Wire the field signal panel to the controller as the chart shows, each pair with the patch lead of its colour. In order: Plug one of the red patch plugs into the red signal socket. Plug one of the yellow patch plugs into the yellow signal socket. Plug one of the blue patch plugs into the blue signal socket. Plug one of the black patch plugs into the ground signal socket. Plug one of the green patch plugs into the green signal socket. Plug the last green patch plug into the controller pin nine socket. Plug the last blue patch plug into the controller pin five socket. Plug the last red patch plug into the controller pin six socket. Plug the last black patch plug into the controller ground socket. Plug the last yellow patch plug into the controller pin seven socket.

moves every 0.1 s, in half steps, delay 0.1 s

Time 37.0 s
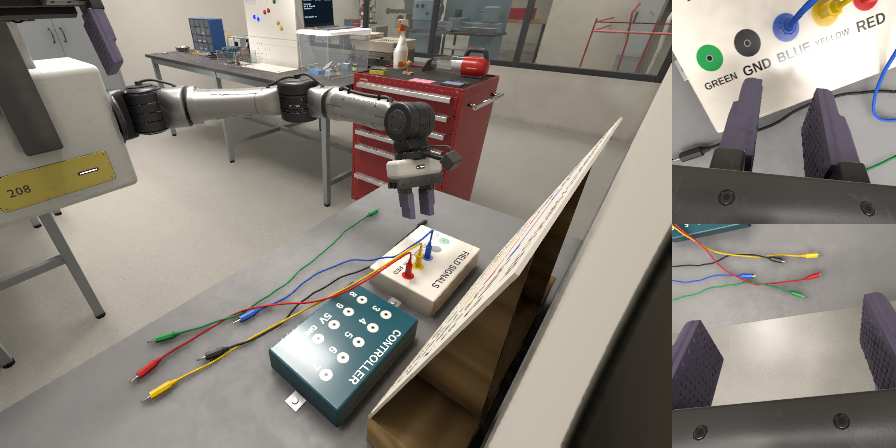C533 R434515338532591472434500425094e353505314 L541590399511593464404501472035e477552471

L500484575547550505500
L511492577549550501500
L520498576548550497500
L526502574545550492500e499482491
L528514568544552487500
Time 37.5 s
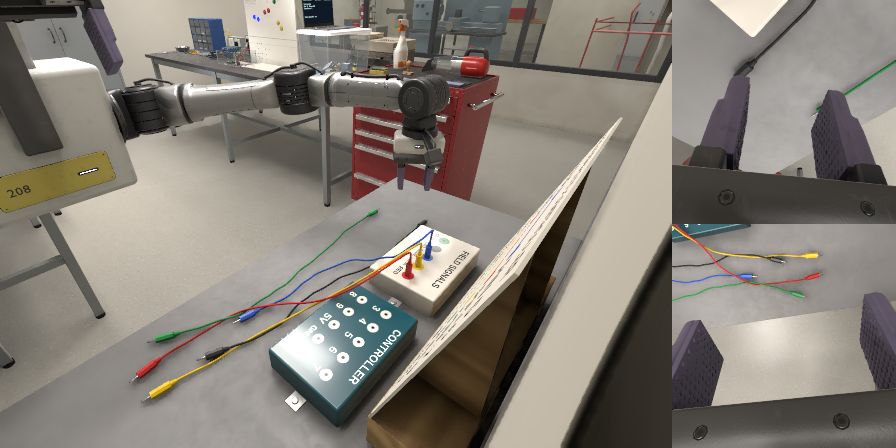C533 R434515338532591472434500425094e353505314 L542585418501600502401501516044e476546466

L530526559544552483500
L528542546542550479500
L528554532539548476500
L526562517533542478500
L522564504527536479500
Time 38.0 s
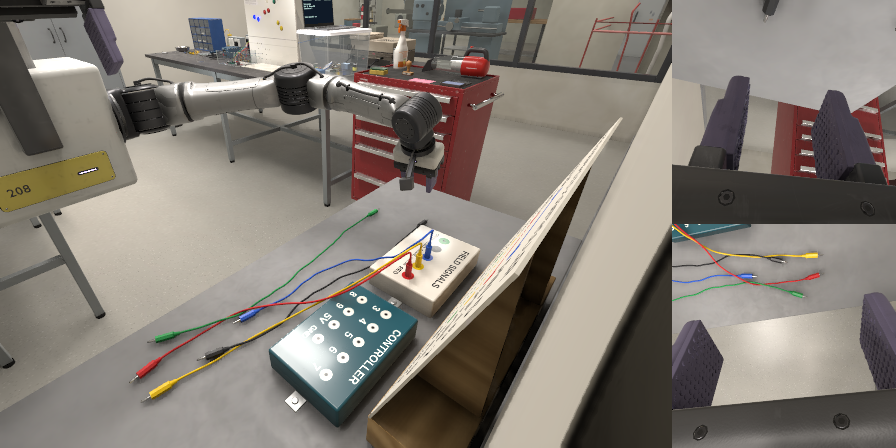C533 R434515338532591472434500425094e353505314 L549593432525591533419501558044e476546470

L519556499516524484500
L514546500508514490500
L507526500
L502510499502502499500
hold
